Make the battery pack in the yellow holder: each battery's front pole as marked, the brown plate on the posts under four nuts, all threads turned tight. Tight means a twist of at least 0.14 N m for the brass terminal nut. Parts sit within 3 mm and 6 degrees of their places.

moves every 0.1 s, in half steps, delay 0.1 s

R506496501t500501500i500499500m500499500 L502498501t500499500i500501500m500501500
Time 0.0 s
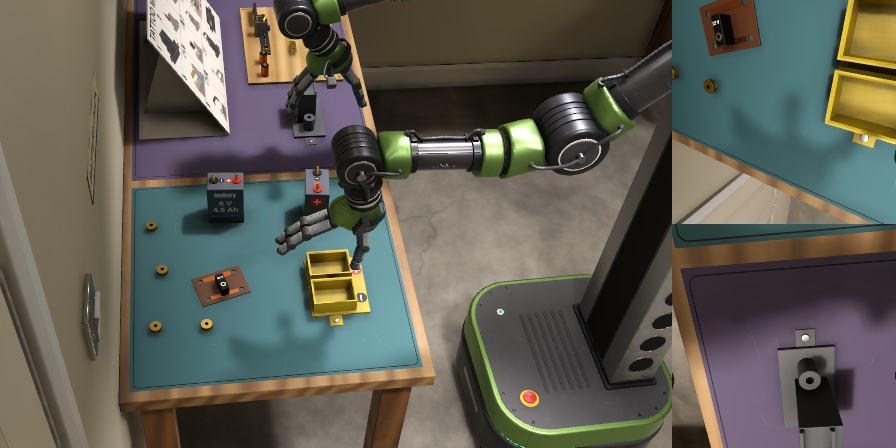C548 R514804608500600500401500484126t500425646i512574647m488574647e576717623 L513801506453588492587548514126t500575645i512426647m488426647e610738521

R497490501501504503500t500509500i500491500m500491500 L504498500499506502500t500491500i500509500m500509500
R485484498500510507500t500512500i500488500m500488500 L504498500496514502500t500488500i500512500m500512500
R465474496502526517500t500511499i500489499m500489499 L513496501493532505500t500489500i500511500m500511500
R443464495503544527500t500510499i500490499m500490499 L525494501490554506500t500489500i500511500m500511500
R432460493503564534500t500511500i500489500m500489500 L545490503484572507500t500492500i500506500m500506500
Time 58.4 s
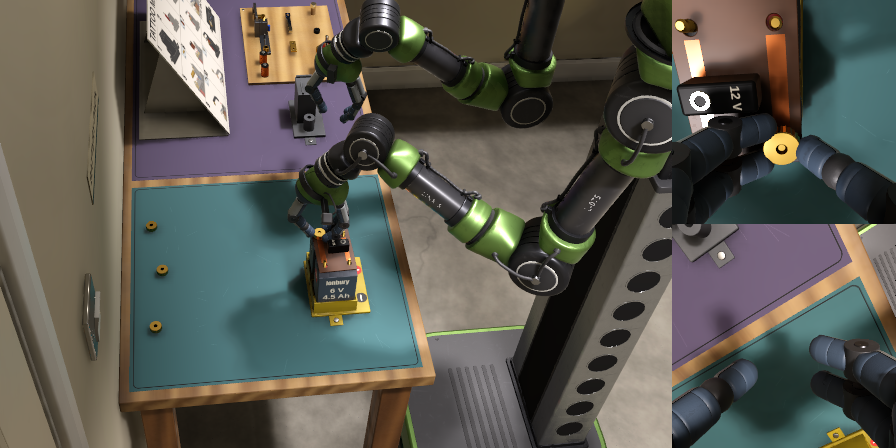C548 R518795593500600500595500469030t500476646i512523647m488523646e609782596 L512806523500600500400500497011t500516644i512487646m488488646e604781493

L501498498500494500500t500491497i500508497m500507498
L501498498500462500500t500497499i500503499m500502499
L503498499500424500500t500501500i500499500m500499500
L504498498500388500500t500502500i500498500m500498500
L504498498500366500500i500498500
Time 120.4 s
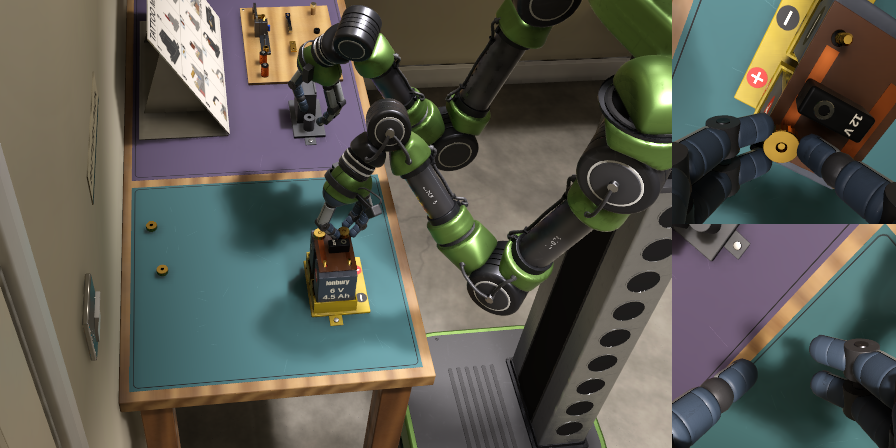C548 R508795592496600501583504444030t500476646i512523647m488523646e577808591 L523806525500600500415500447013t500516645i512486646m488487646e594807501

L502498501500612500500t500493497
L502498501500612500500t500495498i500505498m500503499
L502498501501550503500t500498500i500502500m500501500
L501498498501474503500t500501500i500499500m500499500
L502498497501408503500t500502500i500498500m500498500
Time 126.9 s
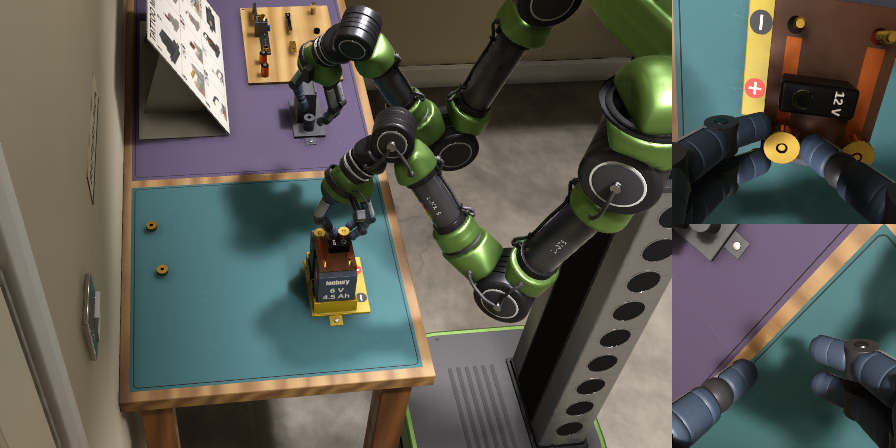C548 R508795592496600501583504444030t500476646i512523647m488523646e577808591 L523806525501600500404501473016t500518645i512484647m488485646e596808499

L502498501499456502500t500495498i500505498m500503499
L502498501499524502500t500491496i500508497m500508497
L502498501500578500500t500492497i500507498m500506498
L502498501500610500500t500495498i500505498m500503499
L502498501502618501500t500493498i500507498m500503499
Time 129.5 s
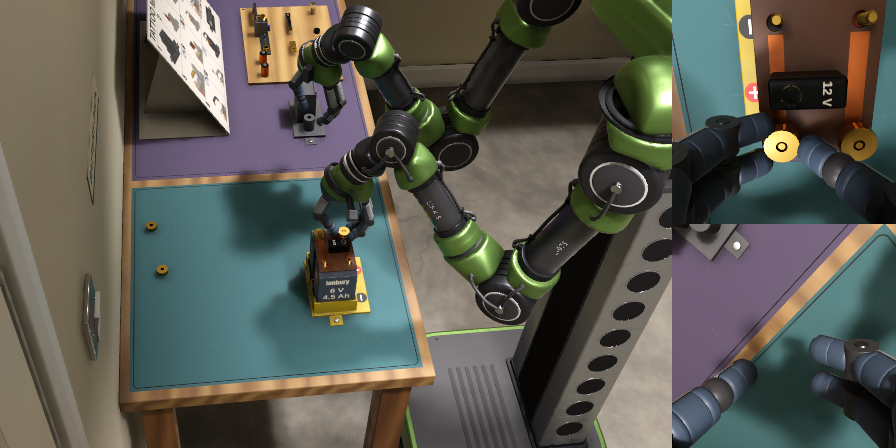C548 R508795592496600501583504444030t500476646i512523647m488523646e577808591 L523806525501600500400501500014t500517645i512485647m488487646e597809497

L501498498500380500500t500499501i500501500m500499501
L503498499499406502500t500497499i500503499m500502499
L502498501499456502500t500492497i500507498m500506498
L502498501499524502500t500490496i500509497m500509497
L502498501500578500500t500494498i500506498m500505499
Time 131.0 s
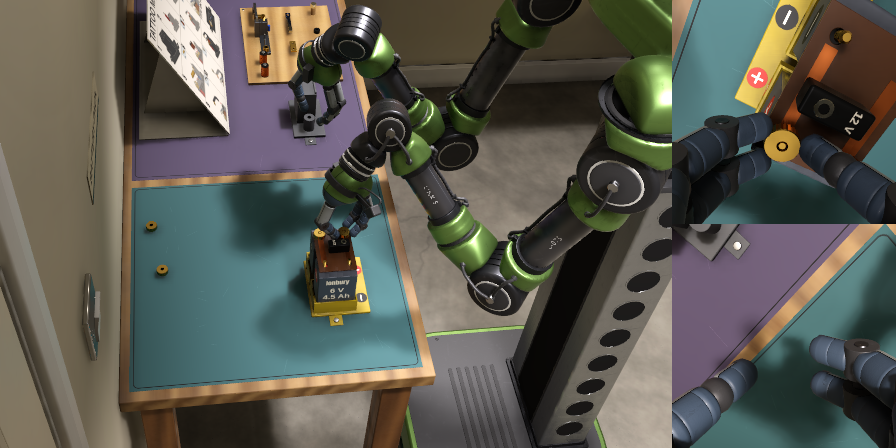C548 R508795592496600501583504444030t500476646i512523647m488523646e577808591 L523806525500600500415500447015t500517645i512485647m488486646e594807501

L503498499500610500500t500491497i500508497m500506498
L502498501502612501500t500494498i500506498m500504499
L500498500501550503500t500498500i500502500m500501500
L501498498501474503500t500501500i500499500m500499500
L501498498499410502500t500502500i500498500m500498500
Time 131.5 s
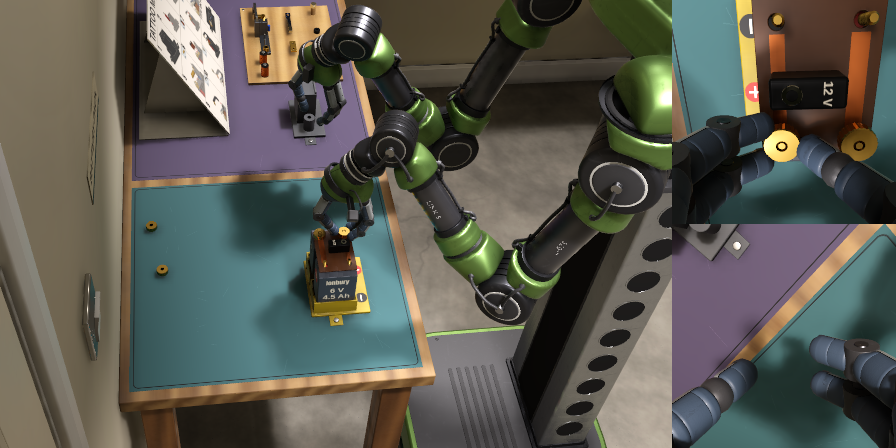C548 R508795592496600501583504444030t500476646i512523647m488523646e577808591 L523806525501600500400501499013t500516645i512485647m488487646e597809497

L501498498500382500500t500499500i500501500m500502500
L503498499499408502500
L503498499499456502500t500497499i500503499m500502499
L503498499499524502500t500494498i500506498m500504498
L503500499500578500500t500494497m500504498
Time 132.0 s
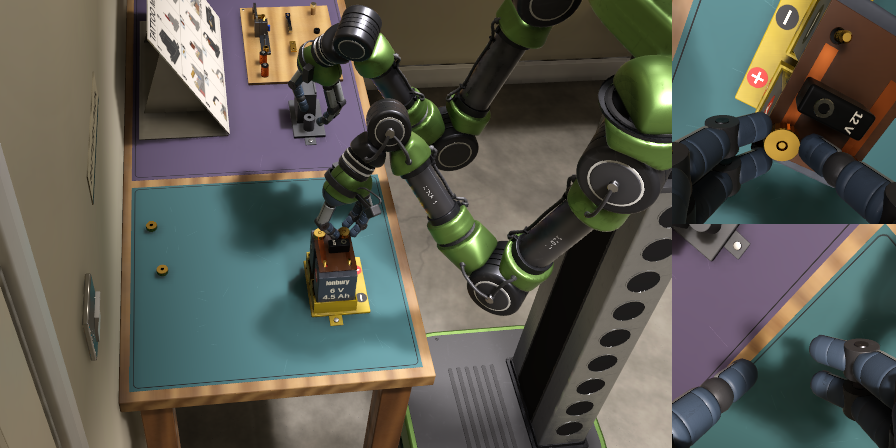C548 R508795592496600501583504444030t500476646i512523647m488523646e577808591 L523806525500600500415500447015t500517645i512485647m488486647e594807501

L502498501500612500500t500496498i500505498m500503499
L500498500502618501500t500496499
L500498500501590503500t500495498i500506498m500503499
L500498500501554503500t500493498i500507498m500504499
hold
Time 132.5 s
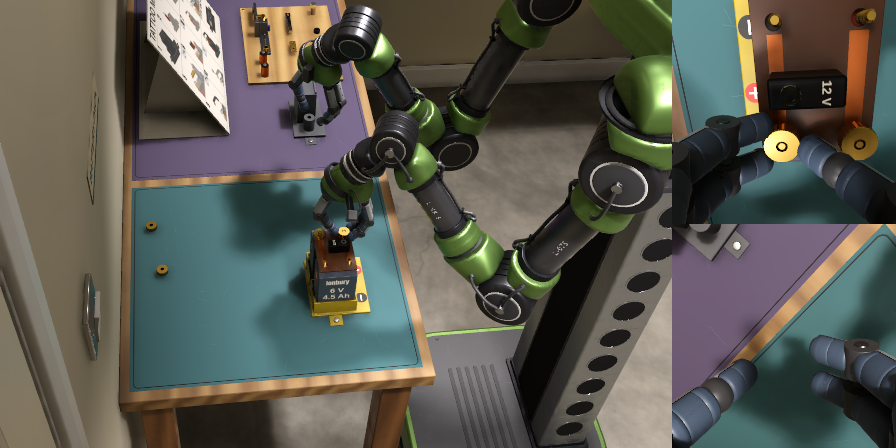C548 R508795592496600501583504444030t500476646i512523647m488523646e577808591 L523806525501600500400501505013t500516645i512485647m488487646e597809497

hold
Lt500495499i500507498
Lt500496499i500506498m500504499
L501498498502494501500t500498499i500504498m500502499
L501498498500460500500t500499500i500502500m500501500
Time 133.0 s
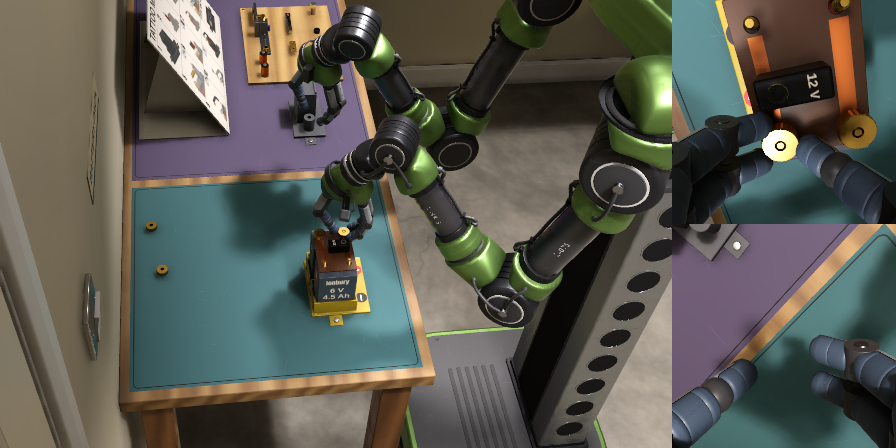C548 R508795592496600501583504444030t500476646i512523647m488523646e577808591 L523806525500600500401500515013t500516645i512485647m488487646e598809496

L502498497500420500500t500501500i500499500m500499500
L504498498500384500500t500502500i500498500m500498500
L504498498500372500500t500498500i500501500m500502500
L503498499499406502500t500497499
L502498501499456502500i500503499m500502499
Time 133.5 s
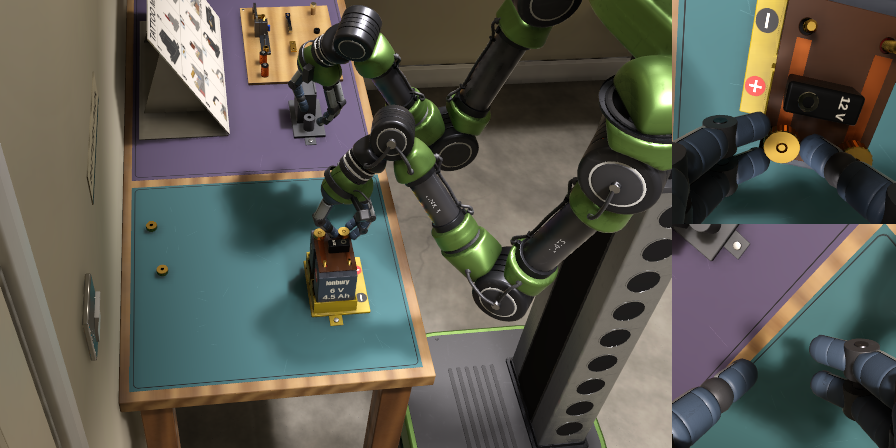C548 R508795592496600501583504444030t500476646i512523647m488523646e577808591 L523806525501600500407501464016t500518645i512484647m488485647e595808500

L502498501499524502500t500495498i500505498m500505498
L502498501500578500500m500503498
L502498501500612500500t500497499i500503499m500501500
L500498500500612500500t500498499i500502499
L501498498501550503500t500499500i500501500
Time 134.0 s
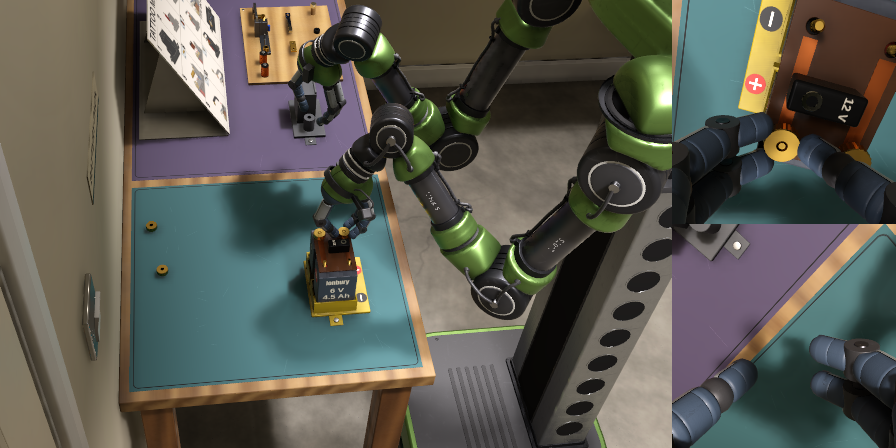C548 R508795592496600501583504444030t500476646i512523647m488523646e577808591 L523806525501600500403501476013t500517645i512485647m488487646e596808499

L501498498501474503500t500501500i500499500m500499500
L504498498501408503500t500502500i500498500m500498500
L503498499500380500500t500499500i500501499m500499500
L503498499499406502500t500499500m500501500
L500498500499456502500t500495499i500505499m500505499
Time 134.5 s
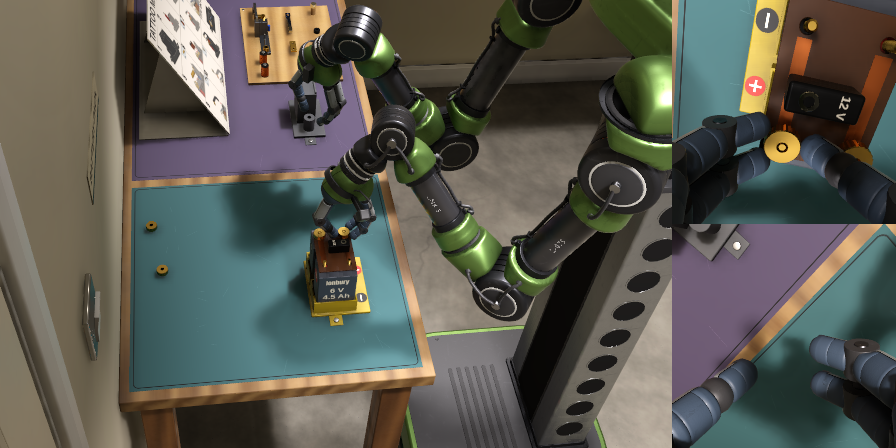C548 R508795592496600501583504444030t500476646i512523647m488523646e577808591 L523806525501600500407501464017t500518645i512484647m488485647e595808500

L501498498499524502500t500490496i500508497m500508497
L503498499500578500500t500488496i500510497m500509497
L503498499500612500500t500492497i500509497m500506498
L502498501502612501500t500494498i500506498m500504499
L500498500501552503500t500498499i500502499m500501499
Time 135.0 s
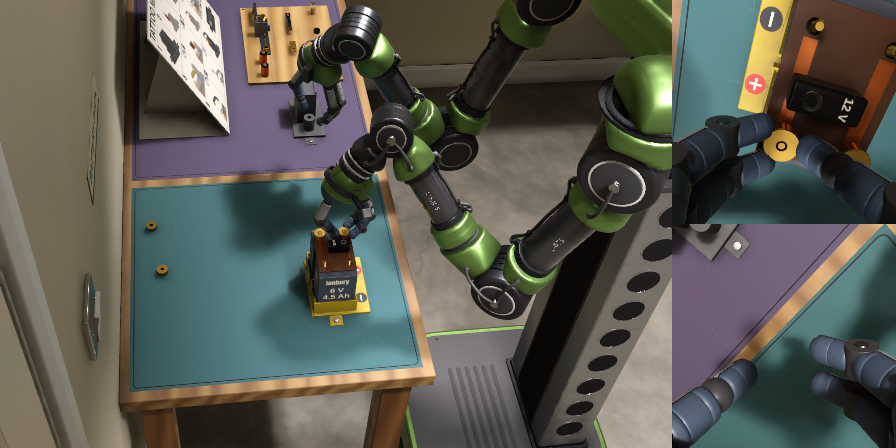C548 R508795592496600501583504444030t500476646i512523647m488523646e577808591 L523806525501600500403501475012t500516645i512486646m488488646e596808499

L501498498501474503500t500501500i500499500m500499500
L502498497500410500500t500502500i500498500m500498500
L501498498500382500500t500500501i500501500m500500501
L503498499499408502500t500496499i500503499m500503499
L502498501499456502500t500492497i500507498m500507498
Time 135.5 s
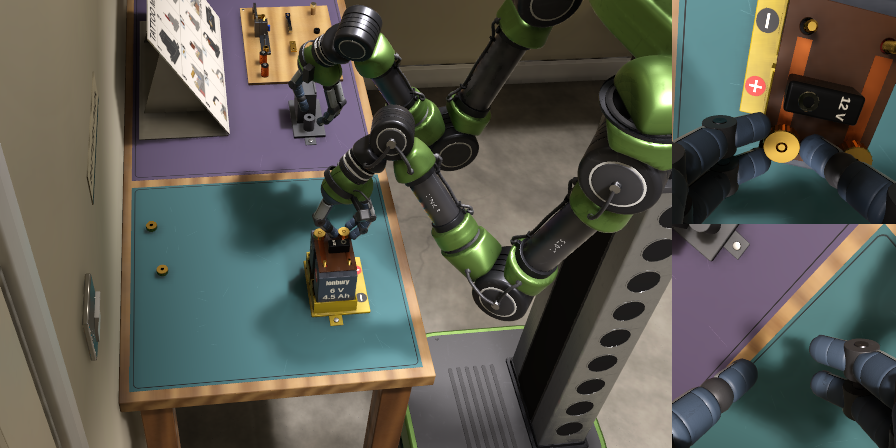C548 R508795592496600501583504444030t500476646i512523647m488523646e577808591 L523806525501600500410501457016t500518645i512484646m488485647e594807501

L503498499499524502500t500489496i500508497m500509497
L502498501500578500500t500492497i500507498m500506498
L502498501500612500500
L502498501502612501500t500495498i500505498m500503499
L501498498501550503500t500498500i500502500m500501500
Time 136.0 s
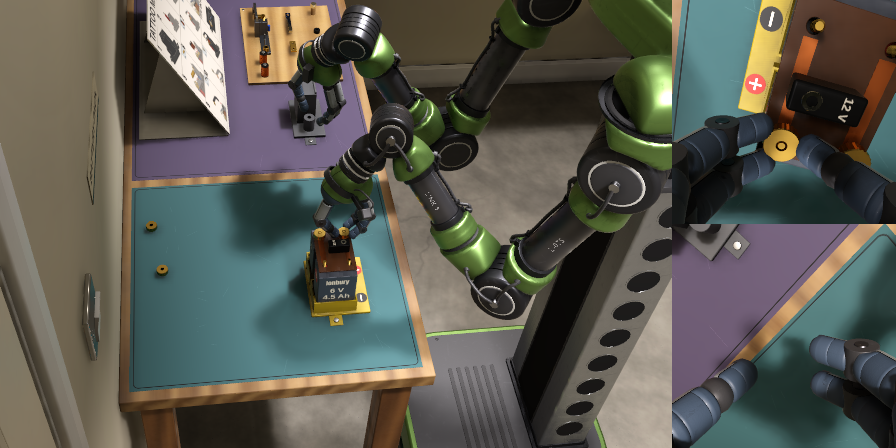C548 R508795592496600501583504444030t500476646i512523647m488523646e577808591 L523806525501600500403501475012t500516645i512485646m488488646e596808499

L501498498501474503500t500501500i500499500m500499500
L502498497499408502500t500502500i500498500m500498500
L501498498499382502500t500499500i500501500m500501500
L503498499499408502500t500495499i500504499m500504499
L502498501499456502500t500491497i500508498m500508498
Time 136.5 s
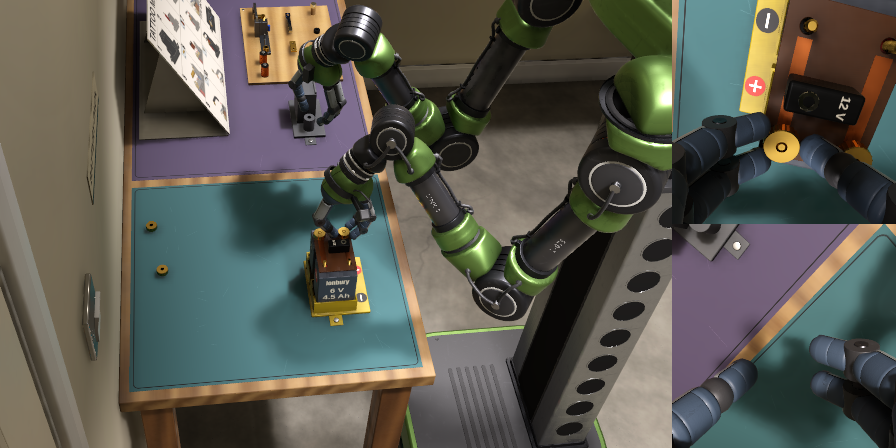C548 R508795592496600501583504444030t500476646i512523647m488523646e577808591 L523806525501600500407501464016t500518645i512484646m488485647e595808500

L503498499500524500500t500489496i500509497m500510497
L503498499500578500500t500491496i500508497m500508497
L503498499500612500500t500492497i500507498m500505498
L502498501502618501500t500493498i500506498
L500498500501590503500
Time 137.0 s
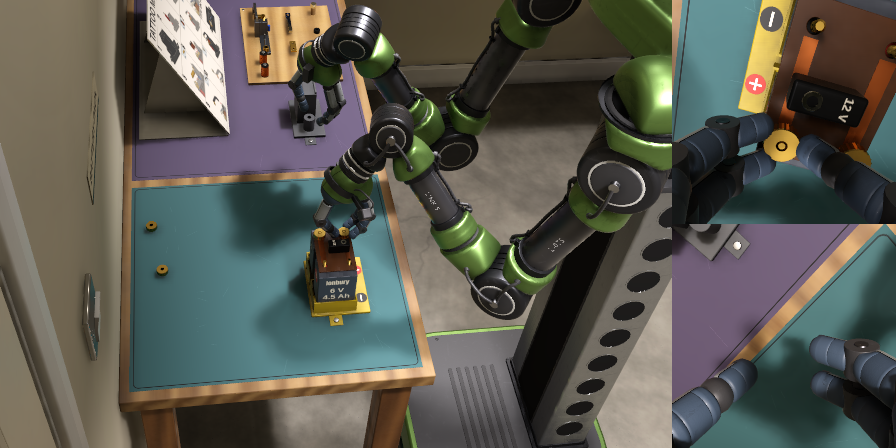C548 R508795592496600501583504444030t500476646i512523647m488523646e577808591 L523806525501600499401501484012t500516645i512485646m488488646e597808498

L500496500501554503500t500492497
Lt500494498i500506498m500504499
hold
Lt500496498i500506498
hold
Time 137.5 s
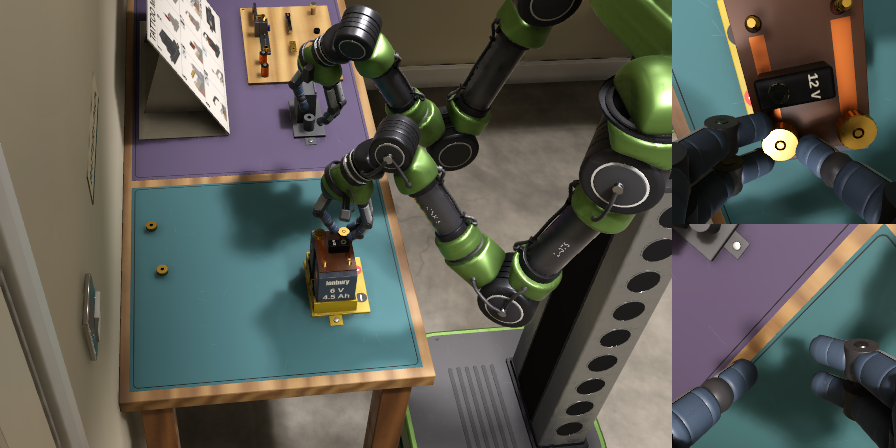C548 R508795592496600501583504444030t500476646i512523647m488523646e577808591 L523806525500600499401500515012t500515645i512485647m488487647e598809496

L501498498502494501500t500497499i500504499m500504499
L501498498502460501500t500499500i500501500m500501500
L502498497500422500500t500501500i500499500m500499500
L504500498500386500500t500502500i500498500m500498500
L504500498500372500500t500499500i500502499m500500499
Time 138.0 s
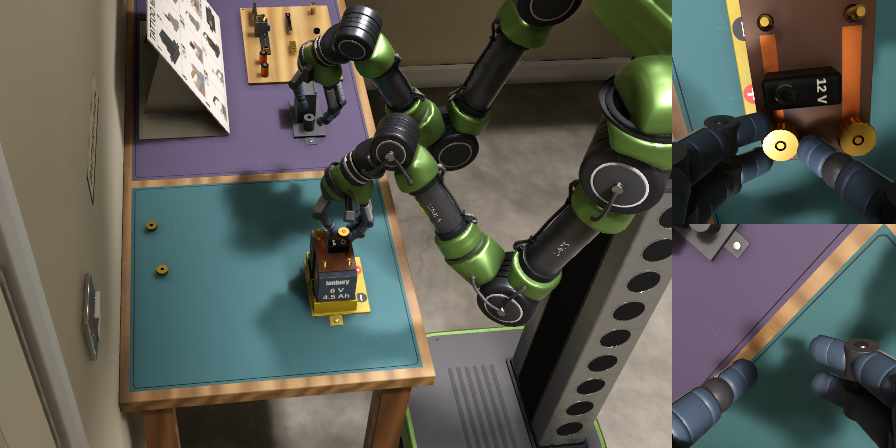C548 R508795592496600501583504444030t500476646i512523647m488523646e577808591 L523806525500600500400500498014t500517645i512484647m488486647e597809497

L503498499499404502500i500503499m500504499
L502498501499456502500t500493498i500507498m500508498
L502498501499524502500t500488495i500510497m500512496
L502498501500578500500i500509497m500509497
L503498499500610500500t500493497i500506498m500504498
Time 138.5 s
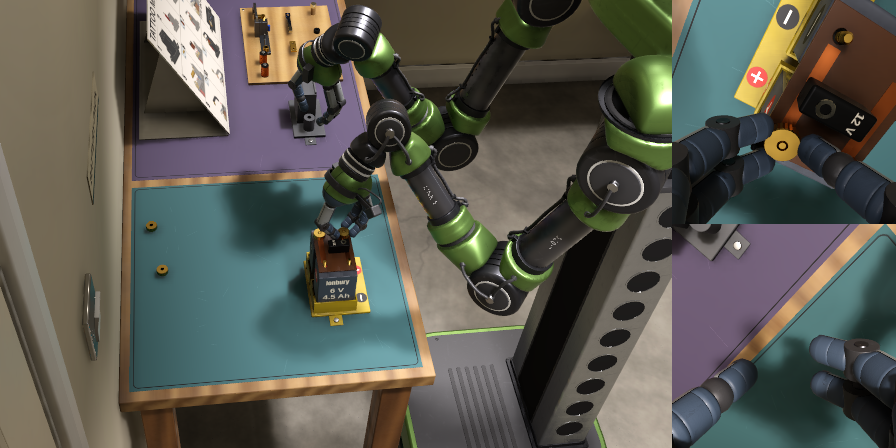C548 R508795592496600501583504444030t500476646i512523647m488523646e577808591 L523806525500600500413500450012t500516645i512486646m488489646e594807501

L500498500500612500500t500496499i500504499m500502499
L501498498501550503500t500499500i500501500m500501500
L501498498501474503500t500501500i500499500m500499500
L502498497501410503500t500502500i500498500m500499500
L501498498499382502500t500498501i500501500m500498500
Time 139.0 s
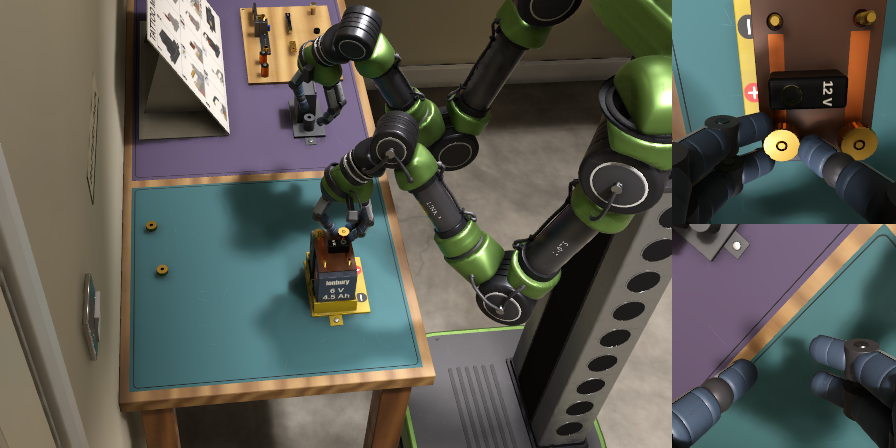C548 R508795592496600501583504444030t500476646i512523647m488523646e577808591 L523806525500600500401500488015t500518645i512485647m488487647e596808498

L501498498499408502500t500497499i500503499m500503499
L502498501499456502500t500492498i500507498m500508498
L503498499500524500500t500490496i500509497m500511496
L503498499500578500500t500494498i500506498m500507498
L503498499500612500500t500495498i500504498m500504498
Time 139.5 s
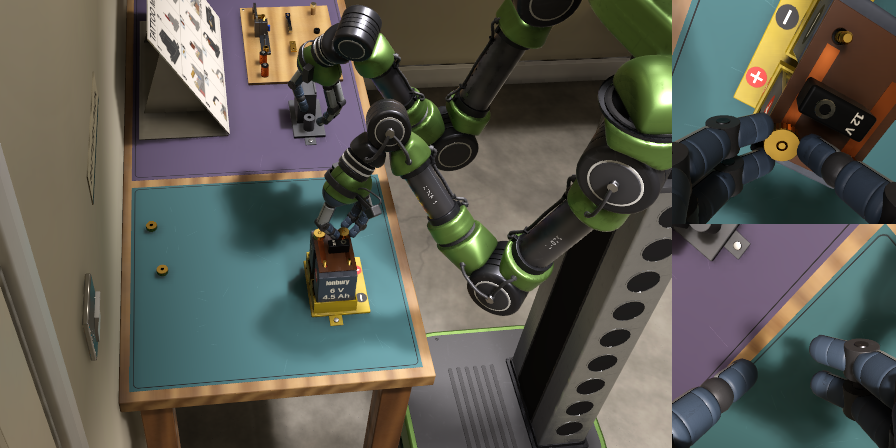C548 R508795592496600501583504444030t500476646i512523647m488523646e577808591 L523806525500600500414500450012t500516645i512486646m488488646e594807501

L502498501500612500500t500497499i500503499m500502499
L501498498501552503500t500499500i500501500m500501500
L501498498501474503500t500501500i500499500m500499500
L502498497501410503500t500502500i500499500m500498500
L502498497500382500500t500498500i500502500m500498500
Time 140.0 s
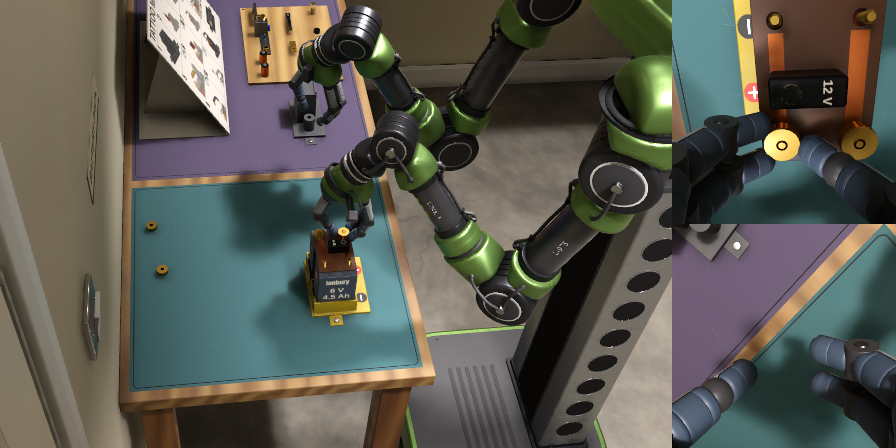C548 R508795592496600501583504444030t500476646i512523647m488523646e577808591 L523806525500600500400500494014t500517645i512484647m488488647e597809498

L501498498499408502500t500499500i500501500m500501500
L503498499499456502500t500494498i500504498m500506498
L502498501499524502500t500491496i500507497m500510497
L502498501500578500500t500493497i500506498m500507497
L502498501500612500500m500506498
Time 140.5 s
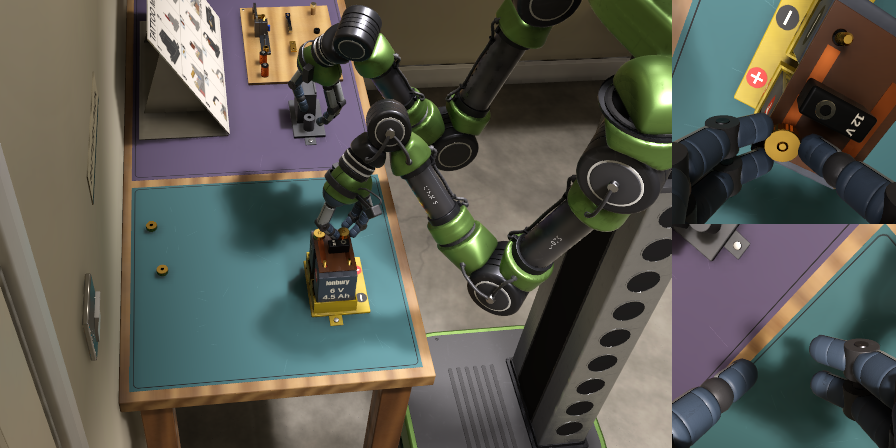C548 R508795592496600501583504444030t500476646i512523647m488523646e577808591 L523806525500600500414500450013t500517645i512485646m488487646e594807501

L502496501500618500500
L500498500501590503500t500492497i500507497m500506498
Lt500491497i500509497
hold
hold
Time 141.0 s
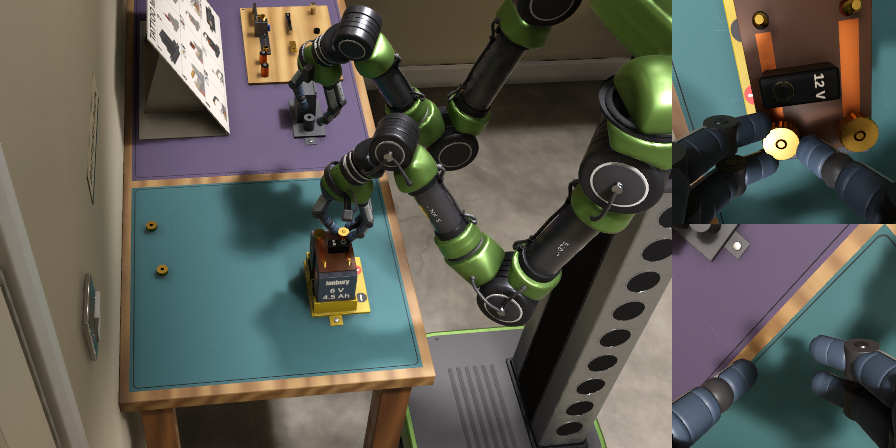C548 R508795592496600501583504444030t500476646i512523647m488523646e577808591 L523806525500600500401500511011t500516644i512484647m488490646e598809497

L502498497500504500500i500511496
Lt500493498
hold
Lt500495498i500508497m500502499
Lt500498499i500503499m500501499
Lt500501500i500499500m500499500
Lt500502500i500498500m500498500
Lt500503500i500497500m500496500
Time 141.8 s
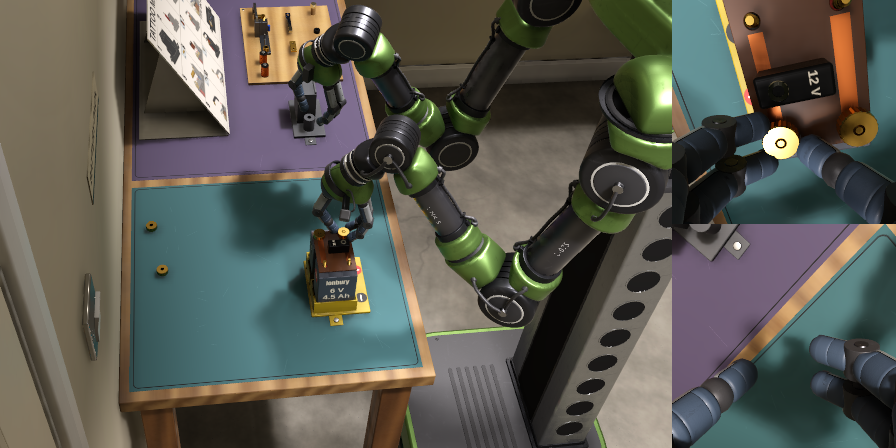C548 R508795592496600501583504444030t500476646i512523647m488523646e577808591 L523806526500600500401500515014t500517645i512482647m488489646e598809496

Lt500503500i500497500m500496500
L502498497t500502500
Lt500500499m500498500
R501500498 L501496498t500499500
R491504492 L503486499
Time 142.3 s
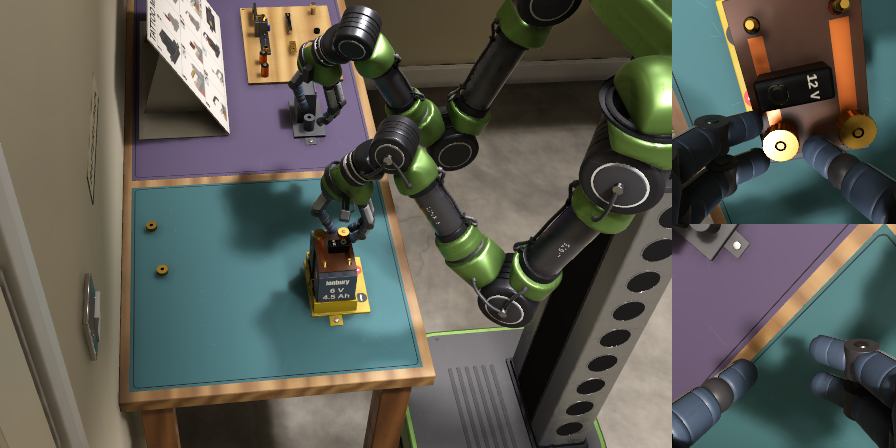C548 R508795592496600501583504444030t500476646i512523647m488523646e577808591 L523806525500600500401500515020t500519644i512479647m488484646e598809496

R472510484500498500500 L504472493500496500500
R443520467500496500500 L508452463500484500500m500501500
R413530450500494500500 L512442424500468500500t500501500m500496500
R392538435500492500500 L518446381500456500500t500502501
R378544427502490501500 L524462350500448500500
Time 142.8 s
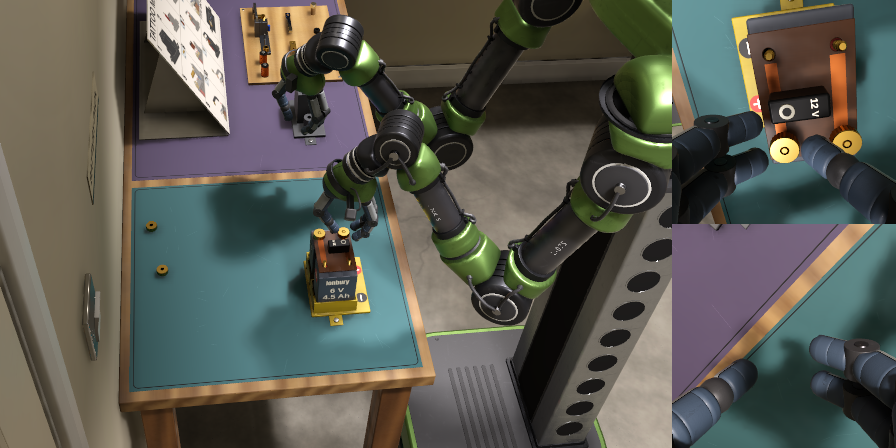C548 R498799587497600501584503446030t500476646i512523647m488523646e574807589 L524799518500600500400500505021t500519645i512479647m488483646e595808497

R373546424501490503500 L528478331500444500500t500502501m500498501
R369548422501490503500 L530490325500442500500t500501500
R368548421499490502500 L531494324498442499500
R367548423499488502500 L531498324498442499500
R367548423499488502500 L531498324498442499500
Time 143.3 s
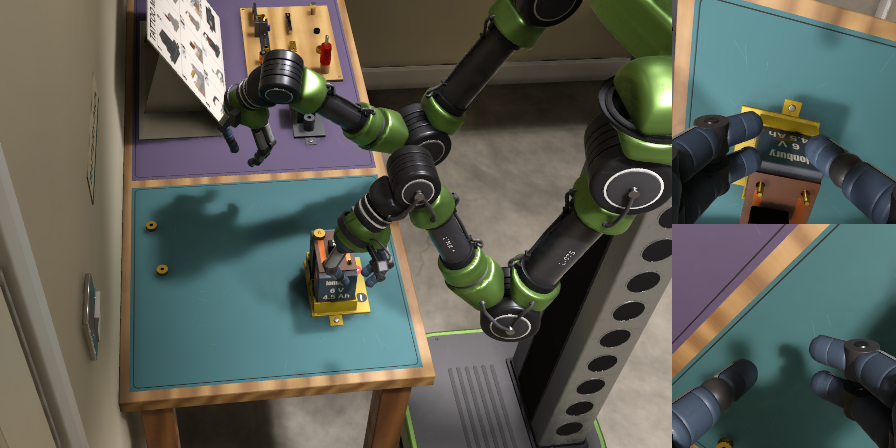C548 R473808572497600502587503451030t500476646i512523647m488523646e561801583 L528795486500600501405500468024t500521645i512479647m488480647e596809489

R367548423501488503500 L531498324498442499500
R367548423501490503500 L530498325498442499500
R368548424501490503500 L529498334497446501500
R374550427499490502500 L525500364497454501500
R384550433498490503500 L519498400498466499500
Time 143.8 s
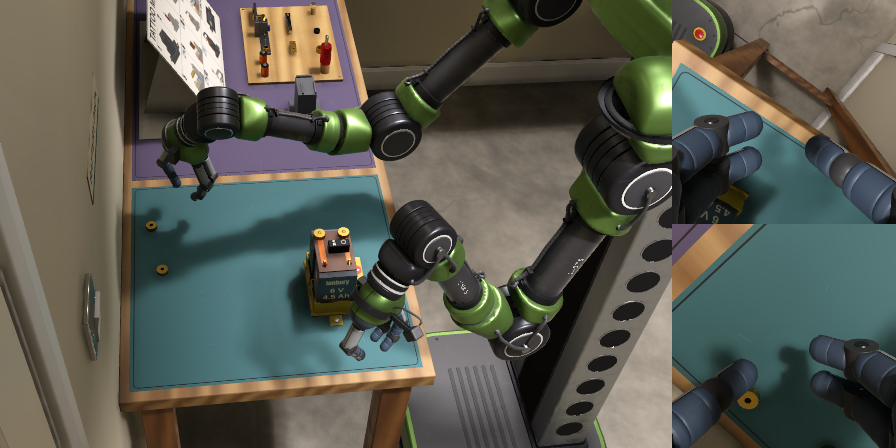C548 R446818557497600502591503458030t500476646i512523647m488523646e544788575 L533795452500600501424501435025t500521645i512479647m488480647e596809479

R412546449498492503500 L511498442
R441538466498494503500
R471524483
R487510495 L504498498497498501500
hold
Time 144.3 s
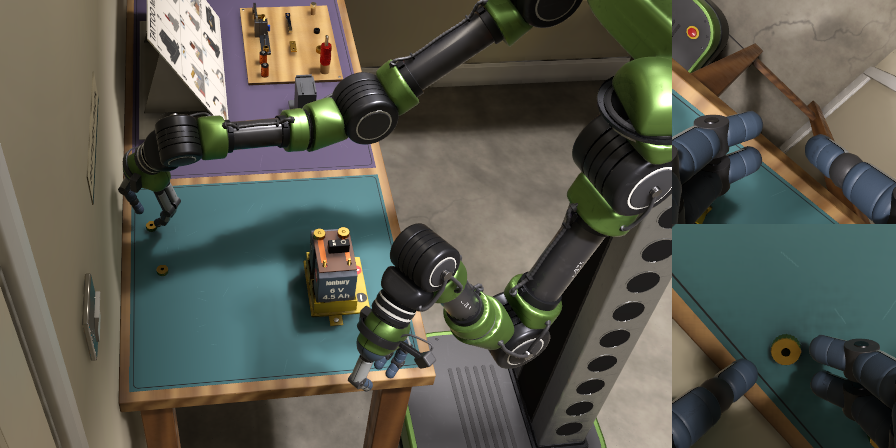C548 R431826548497600502592504462030t500476646i512523647m488523646e531772570 L535795442500600501432501426025t500521645i512479647m488480647e594808475

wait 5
R502498504
hold
hold
R502506501
R502516501
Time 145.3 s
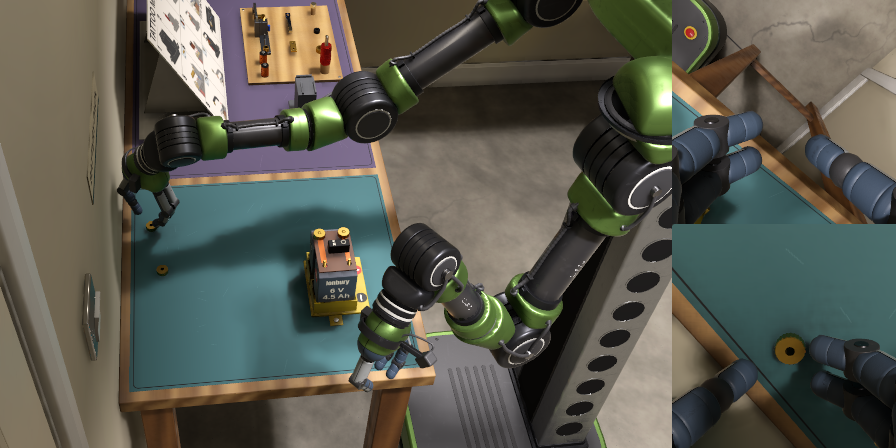C548 R431827548496600501592504462030t500476646i512523647m488523646e531771570 L535795442500600500433500426025t500521645i512479647m488480647e595808475

R503528502
R503536502
R503534502
R503526502
hold
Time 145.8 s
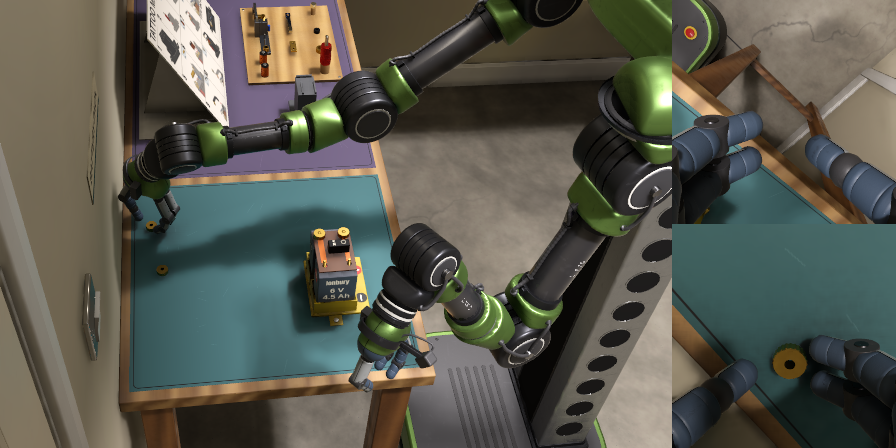C548 R431832548496600501592504462030t500476646i512523647m488523646e531771570 L535795442500600500433500426025t500521645i512479647m488480647e595808475

R504506500
hold
Rt500504500i500496500m500496500
R502500501t500505500i500496500
Rt500505500i500496500m500496500
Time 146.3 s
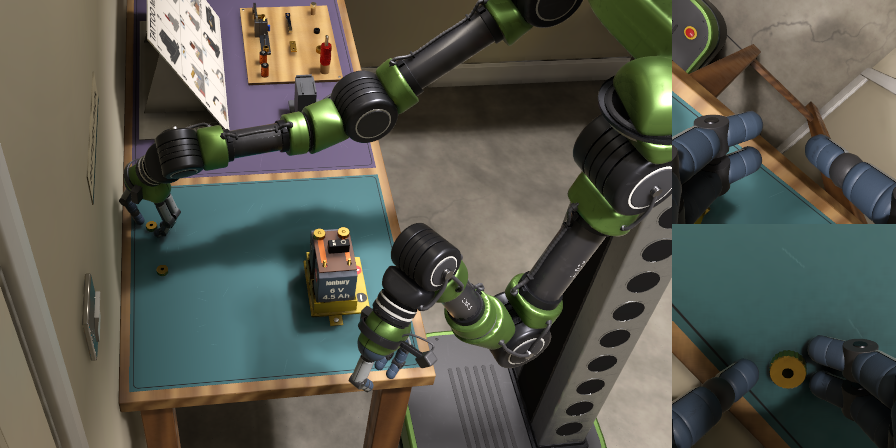C548 R431834548496600501593504462027t500477646i512522646m488521646e531771569 L535795442500600500433500426025t500521645i512479647m488480647e595808475

Rt500505500i500496500m500496500
Rt500505500i500496500m500496500
Ri500496500m500496500
Ri500499500m500499500
Rt500505498i500497499m500497499
Rt500508496i500495498m500494498
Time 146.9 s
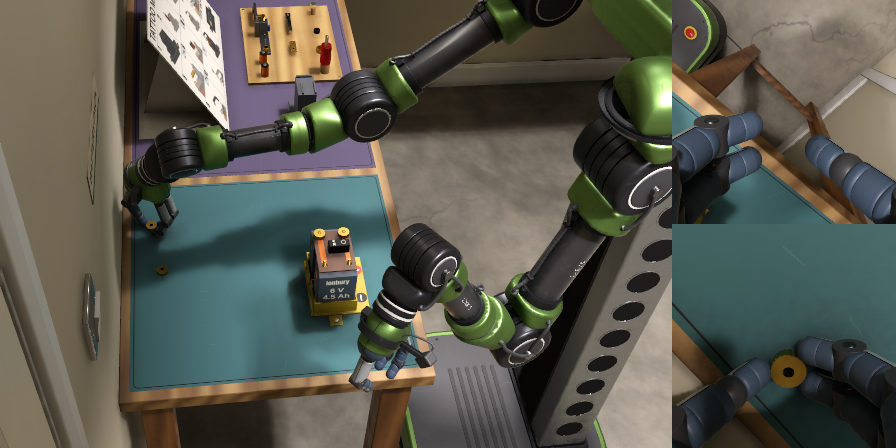C548 R431834548496600501592504462016t500484646i512517646m488516646e531771569 L535795442500600500433500426025t500521645i512479647m488480647e595808475

Rt500509496i500494498
Ri500493498m500493498
Rm500492498
hold
Rt500507498
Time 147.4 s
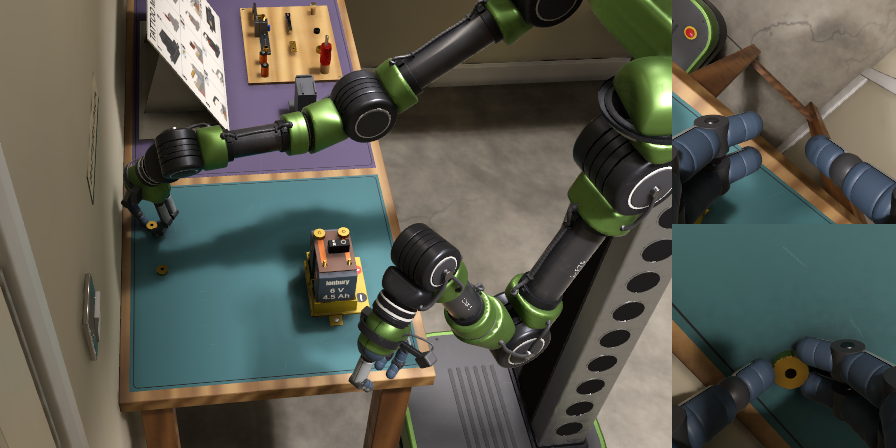C548 R431834548496600501592504462012t500486644i512516646m488516646e531771569 L535795442500600500433500426025t500521645i512479647m488480647e595808475

hold
hold
R504488500502498501500
R513474498502494501500
R541454485501486498500
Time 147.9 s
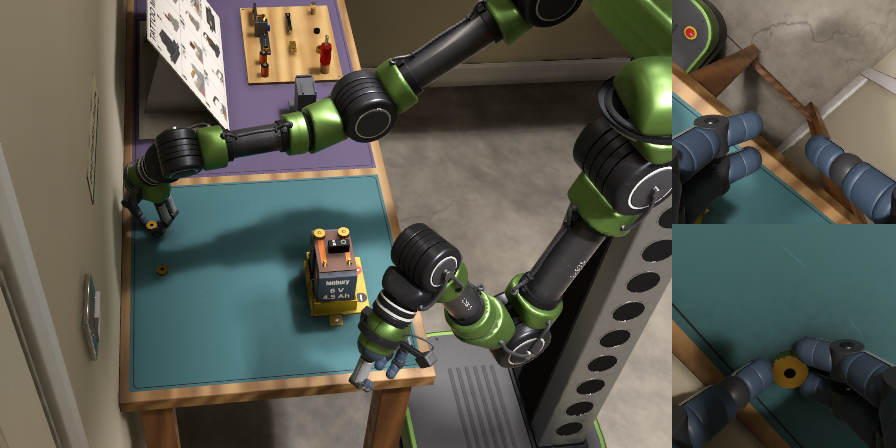C548 R431834548496600501593504462012t500486645i512515646m488516646e531771569 L535795442500600500433500426025t500521645i512479647m488480647e595808475

R577440471501476498500
R611432456501466498500 L503498502
R635430446501460498500
R647430442500456496500
R652434440500456496500
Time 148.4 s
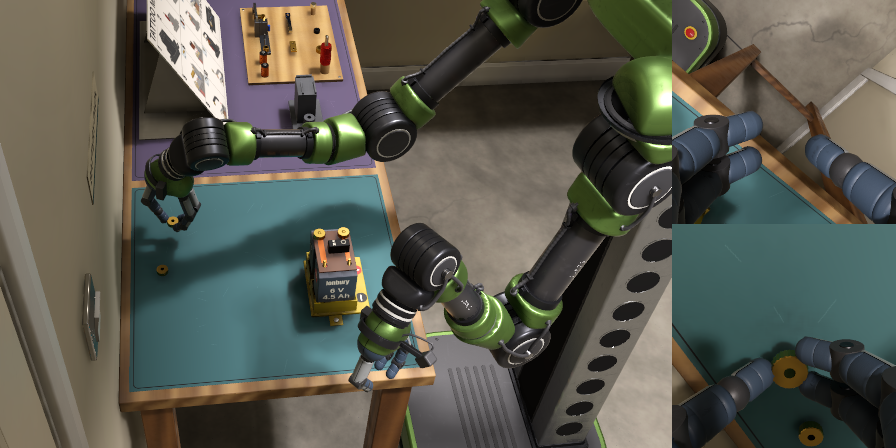C548 R445823542496600502597504478012t500486645i512515646m488515646e543785570 L535795442500600500433500426025t500521645i512479647m488480647e595808475

R653434439500454496500
R653436439500454496500
R653434439500454496500
R653434439500456496500
R653434439500456496500
